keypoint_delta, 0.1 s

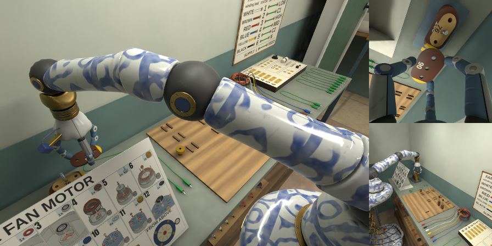R -293 472 408, -2 100 1, -69 -3 72, 65, tips 0 -41 147, 35 19 147, -35 20 146. Base. Camera 632, 0 65 76, 100 0 0

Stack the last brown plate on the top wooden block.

R500500501490500510511501488t500506499i496496499m504495499 B507537500
